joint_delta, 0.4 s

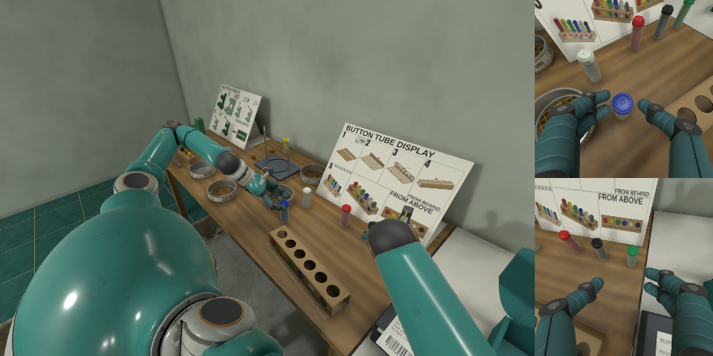R joints 94 109 -52 133 81 -55 134, 520 -283 161, 65 18 -74, 28 -96 1, 55, tips 0 -37 145, 12 36 147, -12 36 147. L joints 105 81 -71 140 -124 55 -32, 488 86 88, 55 -45 -71, -64 -77 -1, 37, tips 0 28 145, 12 -26 147, -12 -26 147. Torso joints 349. Base. Camera 71 -423 646, 48 67 -57, 79 -61 -6

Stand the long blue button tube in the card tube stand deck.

R500500500500500500500501t500500500i500500500m500500500 L492497498500490499503487t500494500i500508500m500508500 B500500500
